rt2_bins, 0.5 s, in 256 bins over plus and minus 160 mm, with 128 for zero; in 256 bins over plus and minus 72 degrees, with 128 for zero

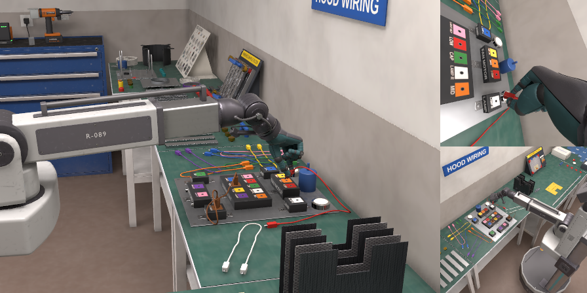R 755 164 116, 24 -23 -94, 70 72 0, 0, tips 16 41 122, 15 64 122, 7 33 70, -8 29 64, -17 31 57. Base. Camera 361 -1213 678, 14 94 -33, 99 -15 0

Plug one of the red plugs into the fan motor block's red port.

0 140 179 124 96 97 131 253 128 128 128 128 127 128 128 128 128 128 128 128 128 128 128 128 128 128
